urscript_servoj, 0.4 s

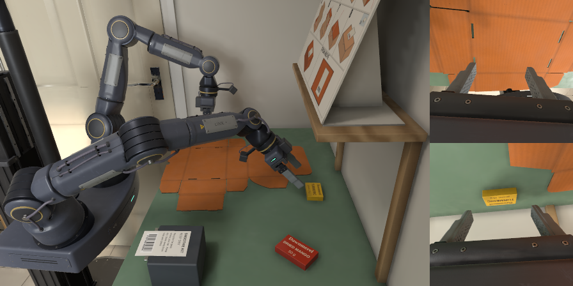R joints -14 69 32 53 -85 55 -117, 728 54 69, 67 -1 -74, 1 100 0, 95. L joints -6 16 -15 97 -7 72 0, 418 277 114, -9 -17 -98, 11 -98 16, 80. Torso joints 402. Base. Camera 647 -762 603, -17 87 -46, 99 16 -7
servoj([-0.2510, 1.2074, 0.5639, 0.9212, -1.4910, 0.9528, -2.0504]) # right
rq_move(35) # right
servoj([-0.0971, 0.2718, -0.2605, 1.6898, -0.1284, 1.2483, 0.0049]) # left
rq_move(70) # left
set_torso([0.402])
set_base([0.000, 0.000, 0.0000])

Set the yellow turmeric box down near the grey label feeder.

servoj([-0.2483, 1.3262, 0.5573, 0.7526, -1.4769, 0.9079, -2.1471]) # right
servoj([-0.0976, 0.2716, -0.2603, 1.6889, -0.1284, 1.2496, 0.0055]) # left
set_base([0.000, 0.000, -0.0003])
